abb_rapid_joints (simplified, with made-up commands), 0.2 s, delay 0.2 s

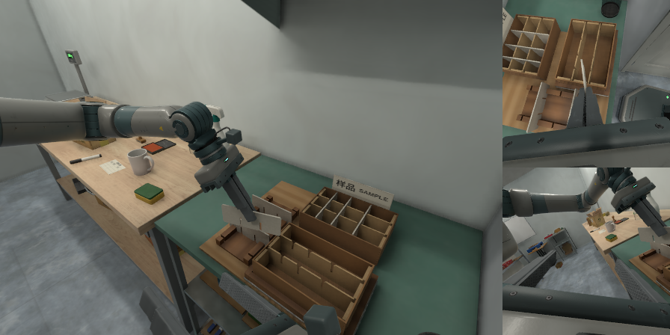R joints -4 11 6 133 -82 93 -17, 349 -59 230, -3 99 -13, 82 -5 -56, 128. L joints 64 38 -74 116 -112 69 9, 573 51 166, 20 -45 -87, -91 -41 0, 2. Torso joints 826. Camera 266 -288 573, 58 63 -51, 71 -70 -4
T_ROB_R: MoveAbsJ [-4.4,11.4,6.0,132.6,-82.3,92.6,-17.2], v10, fine, tool0;
T_ROB_R: g_MoveTo 128.0;
T_ROB_L: MoveAbsJ [64.4,38.0,-74.1,116.1,-112.4,69.2,8.6], v10, fine, tool0;
T_ROB_L: g_MoveTo 2.2;
Set_torso [825.9];

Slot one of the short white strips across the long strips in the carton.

T_ROB_L: MoveAbsJ [63.0,27.3,-74.3,116.0,-129.1,79.0,37.9], v300, fine, tool0;
T_ROB_L: g_MoveTo 0.0;
